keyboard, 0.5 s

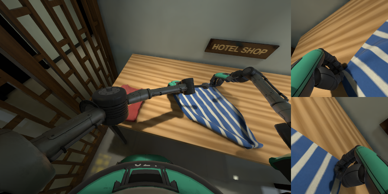R 479 508 479, -2 100 3, -28 -3 96, 0, tips 14 46 121, 21 52 124, 5 52 123, -13 51 122, -28 53 109. L 198 507 409, 0 100 4, 7 4 -100, 0, tips 16 -47 120, 20 -59 125, 4 -54 123, -13 -55 122, -28 -57 109. Base. Head 0 48. Camera 1322, 0 80 60, 100 0 0

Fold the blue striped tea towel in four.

R> r2 w1 thumb -3 -23 14 index 2 11 7 middle -1 1 3 ring 0 -4 0 little 0 -4 0 L> r5 w2 i1 thumb 0 -3 0 index 0 3 -1 middle 0 3 -1 ring 0 3 0 little 0 3 0
